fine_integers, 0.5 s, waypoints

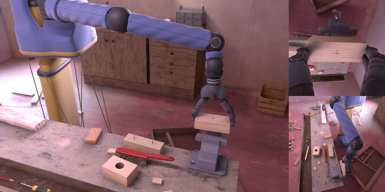R 1022 -579 1057, 8 -12 -99, 99 -13 9, 152, tips 0 -90 176, 15 89 177, -15 88 178. Camera 960 -1671 1775, -21 85 -49, 97 22 -3
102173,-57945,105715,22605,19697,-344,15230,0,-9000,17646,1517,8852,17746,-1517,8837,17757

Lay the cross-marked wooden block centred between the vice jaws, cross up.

102117,-58399,102164,22547,19549,-531,14105,0,-5745,18447,1517,6010,18366,-1517,5836,18457
